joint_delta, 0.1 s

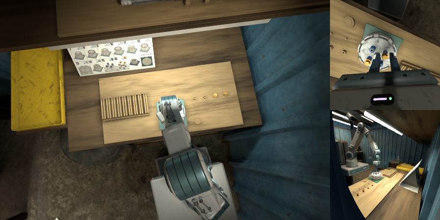R joints -32 23 -26 127 16 35 152, 442 63 119, -2 -1 -100, -37 93 -1, 24. Torso joints 565. Base. Camera 284 122 1128, 18 -5 -98, -23 -97 0

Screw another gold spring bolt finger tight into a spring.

R500500500500499500499500 B500500500
